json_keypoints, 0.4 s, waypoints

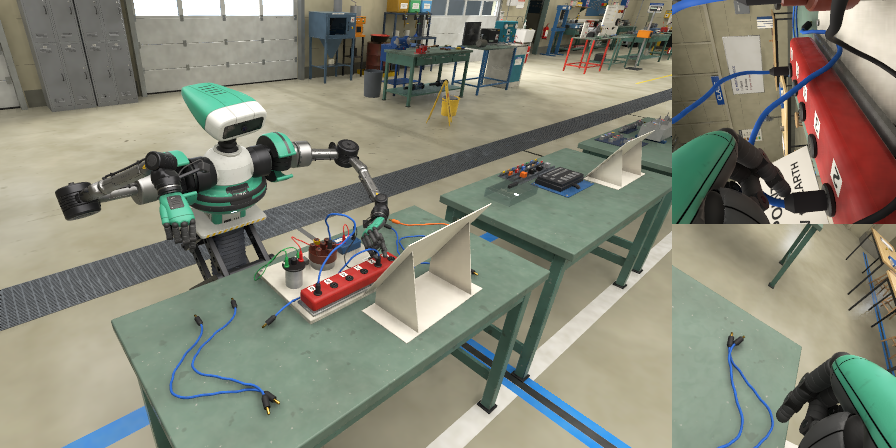R 466 -323 321, 1 1 -100, 99 -14 1, 16, tips 15 25 124, 16 68 125, 6 44 74, -10 40 66, -21 39 60. L 585 284 115, 81 -16 -56, 6 98 -19, 17, tips 16 -25 124, 15 -70 126, 6 -44 76, -10 -40 66, -21 -39 59. Base. Camera 1429 -645 917, -67 57 -48, 63 77 4
{"right": {"points": [464.5, -324.7, 440.7, 448.0, -321.0, 320.6, 483.2, -325.9, 320.9], "thumb": [14.9, 25.3, 124.2], "index": [15.5, 68.0, 125.4], "middle": [6.1, 43.8, 74.4], "ring": [-10.3, 40.3, 66.0], "little": [-21.4, 38.9, 59.6]}, "left": {"points": [487.1, 303.8, 182.8, 585.7, 302.4, 111.9, 583.5, 266.6, 119.0], "thumb": [15.6, -25.0, 124.4], "index": [15.0, -69.6, 125.6], "middle": [5.9, -43.6, 75.9], "ring": [-9.9, -40.1, 65.8], "little": [-21.1, -39.5, 59.2]}, "base": [0.0, 0.0, 0.000]}

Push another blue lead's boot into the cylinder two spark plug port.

{"right": {"points": [464.1, -325.2, 440.4, 447.6, -321.6, 320.3, 482.4, -326.1, 320.5], "thumb": [14.8, 25.7, 124.0], "index": [15.4, 68.2, 125.4], "middle": [6.1, 43.7, 74.4], "ring": [-10.4, 40.2, 66.0], "little": [-21.1, 38.9, 59.7]}, "left": {"points": [481.4, 303.1, 186.8, 580.1, 303.8, 115.6, 577.7, 264.1, 123.4], "thumb": [14.8, -21.8, 124.5], "index": [15.0, -71.2, 125.6], "middle": [5.7, -43.9, 76.4], "ring": [-9.9, -40.2, 66.3], "little": [-20.9, -39.5, 59.3]}, "base": [0.1, 0.3, 0.000]}
